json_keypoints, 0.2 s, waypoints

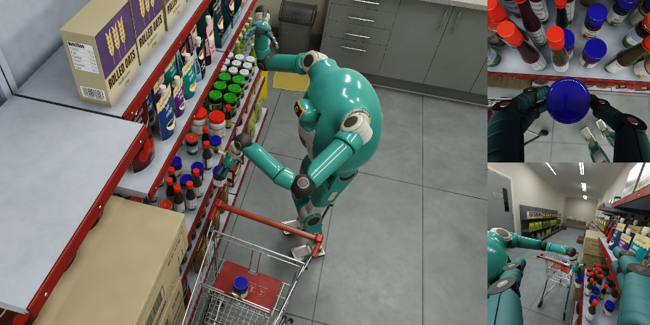R 300 -242 1329, 31 95 -7, 94 -29 20, 126, tips 0 -75 146, 12 74 147, -12 74 147. L 561 105 925, 37 -21 -91, -49 -87 0, 52, tips 0 35 145, 12 -35 146, -12 -33 146. Base. Camera 832 1385 2412, -19 -65 -74, -97 25 3
{"right": {"points": [262.9, -355.6, 1337.5, 231.7, -220.5, 1314.9, 368.4, -263.0, 1343.9], "thumb": [0.0, -74.9, 145.6], "index": [11.5, 73.6, 146.7], "middle": [-11.5, 73.6, 146.7]}, "left": {"points": [516.6, 130.0, 1033.3, 543.4, 73.5, 924.9, 578.2, 135.9, 924.5], "thumb": [0.0, 34.7, 145.3], "index": [11.5, -34.9, 146.5], "middle": [-11.5, -33.0, 146.5]}, "base": [0.0, 0.0, 0.000]}

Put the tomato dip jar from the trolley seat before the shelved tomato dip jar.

{"right": {"points": [262.5, -355.8, 1337.7, 231.2, -220.7, 1315.2, 368.0, -263.2, 1344.3]}, "left": {"points": [523.8, 99.1, 1003.0, 549.5, 46.4, 894.5, 581.4, 93.1, 894.1], "thumb": [0.0, 15.8, 140.5], "index": [11.5, -19.6, 143.5], "middle": [-11.5, -19.5, 143.7]}, "base": [-0.1, 0.1, 0.000]}
